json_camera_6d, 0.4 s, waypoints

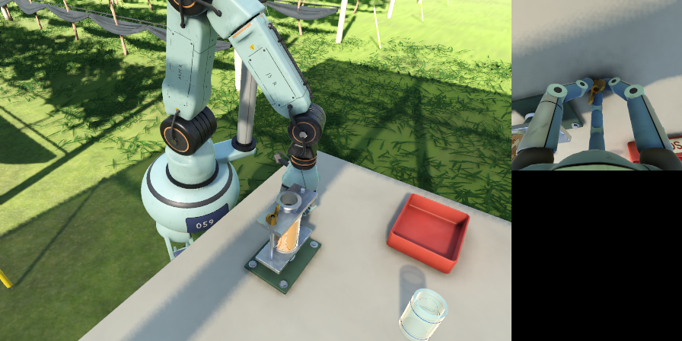R 113 101 802, 1 80 60, 99 -8 10, 11, tips 0 -15 147, 11 7 147, -10 7 147. Camera 581, 0 -80 -60
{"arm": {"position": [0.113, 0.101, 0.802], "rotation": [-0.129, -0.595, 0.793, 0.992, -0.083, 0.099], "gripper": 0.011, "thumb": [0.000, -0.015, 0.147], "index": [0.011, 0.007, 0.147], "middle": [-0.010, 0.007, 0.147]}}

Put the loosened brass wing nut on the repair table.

{"arm": {"position": [0.113, 0.102, 0.802], "rotation": [-0.130, -0.595, 0.793, 0.992, -0.083, 0.100], "gripper": 0.015, "thumb": [0.000, -0.018, 0.147], "index": [0.014, 0.009, 0.147], "middle": [-0.013, 0.008, 0.147]}}
